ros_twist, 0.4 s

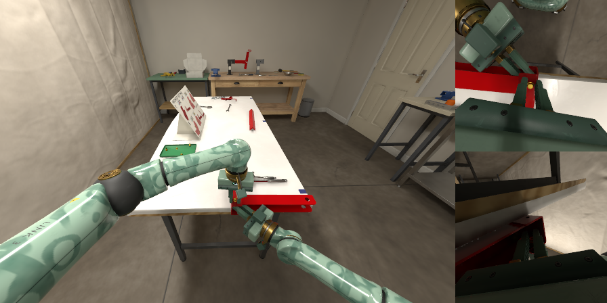R 529 -35 36, 68 73 1, -73 68 -2, 10. L 529 -26 73, 0 0 -100, 11 99 0, 17. Base. Head 0 35. Camera 179 0 531, 82 0 -57, 0 -100 0

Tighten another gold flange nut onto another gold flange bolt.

right_twist: {linear: {x: 0.000, y: 0.000, z: 0.000}, angular: {x: 0.00, y: 0.00, z: 0.00}}
right_gripper: {position: 0.000}
left_twist: {linear: {x: 0.001, y: -0.007, z: 0.000}, angular: {x: -0.01, y: 0.00, z: 1.32}}
left_gripper: {position: 0.001}
cmd_vel: {linear: {x: 0.000, y: 0.000}, angular: {z: 0.000}}
head: {pan: 0.00, tilt: 0.00}
